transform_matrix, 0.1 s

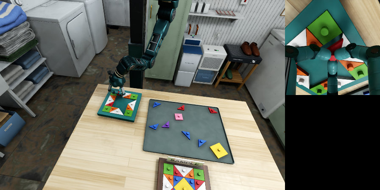R -185 -444 46, 0 0 -100, 95 30 0, 9, tips 0 -12 136, 11 6 136, -11 7 136. Base. Camera 15 -1083 732, -5 68 -73, 99 10 4
matrix: -0.299 0.954 -0.001 -0.185 0.954 0.299 -0.005 -0.444 -0.004 -0.002 -1.000 0.046; gripper: 0.009; thumb: 0.000 -0.012 0.136; index: 0.011 0.006 0.136; middle: -0.011 0.007 0.136
base: 0.000 0.000 0.000

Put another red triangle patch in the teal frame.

matrix: -0.298 0.954 -0.001 -0.186 0.954 0.298 -0.004 -0.445 -0.004 -0.002 -1.000 0.037; gripper: 0.000; thumb: 0.000 -0.001 0.129; index: -0.007 -0.004 0.119; middle: 0.007 -0.002 0.120
